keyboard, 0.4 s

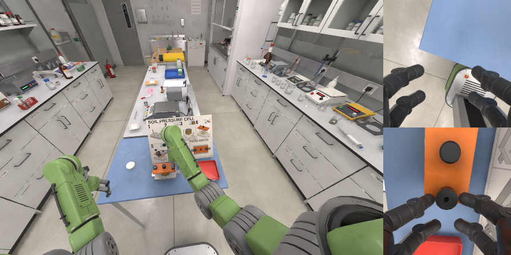R -93 672 407, 0 100 0, -22 0 98, 28, tips 18 -22 146, 18 22 146, -18 16 145, -18 -16 145. L -448 662 230, 1 100 0, 90 0 44, 56, tips 18 37 147, 18 -36 146, -18 -36 146, -18 36 146. Base. Camera 771, 0 68 73, 100 0 0

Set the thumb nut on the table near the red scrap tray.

R> d1 f2 s6 e19 x22 thumb 0 18 -7 index 0 -25 -11 middle 0 -23 -12 ring 0 22 -11
